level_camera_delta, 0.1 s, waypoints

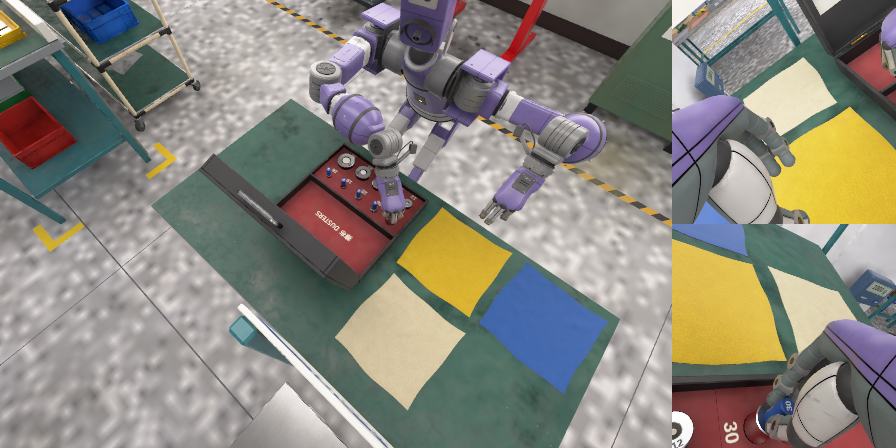R 161 845 458, 2 100 -1, 19 -2 -98, 6, tips 15 35 124, 23 56 125, 5 55 125, -10 43 56. L 398 727 404, 0 100 0, 66 1 75, 40, tips 15 -19 124, 24 -74 125, 7 -74 125, -10 -40 66. Base. Camera 919, -1 89 45, 100 1 0

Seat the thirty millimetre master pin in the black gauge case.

R500507500500500500494t502515494i498491496m500494497r500499500 L500500500500501500500t500500500i500499501m500500500r500500500 B500500500
